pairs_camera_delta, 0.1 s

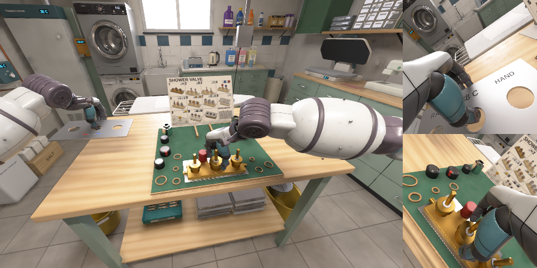R 59 100 584, 1 84 55, -56 -45 70, 38, tips 21 17 153, 21 98 155, 9 54 92. L -473 -52 697, -3 72 69, 17 68 -71, 50, tips 22 -23 153, 30 -93 155, 6 -93 155. Base. Head -10 33. Camera 480, 0 -84 -55

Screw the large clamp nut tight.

R: position x=+0 y=-1 z=+0 rotation rx=+0.0 ry=-16.1 rz=-9.3 grip=+1 thumb thumb_x=+0 thumb_y=+0 thumb_z=+0 index index_x=+0 index_y=+1 index_z=+0 middle middle_x=+0 middle_y=+1 middle_z=+8 | L: position x=+0 y=-1 z=-1 rotation rx=-0.3 ry=+0.0 rz=+0.0 grip=-15 thumb thumb_x=+0 thumb_y=-13 thumb_z=-2 index index_x=+0 index_y=+9 index_z=-1 middle middle_x=+0 middle_y=+4 middle_z=-2 | base forward=+0 left=+0 turn_left=+0.0 | head pan=+0.0 tilt=+0.1
